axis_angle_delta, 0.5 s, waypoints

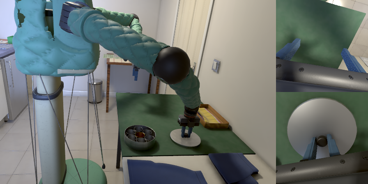R 692 -321 28, 0 0 -100, 100 0 0, 26. L 439 174 213, 0 0 -100, 0 100 0, 108. Base. Camera 226 -1238 646, 16 92 -36, 99 -14 9

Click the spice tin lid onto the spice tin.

right position: -0.1 0.0 1.6; rotation: 0.15 -0.92 -0.36 0.1; gripper: 0.0
left position: 0.0 0.0 0.0
base: 0.0 0.0 0.0
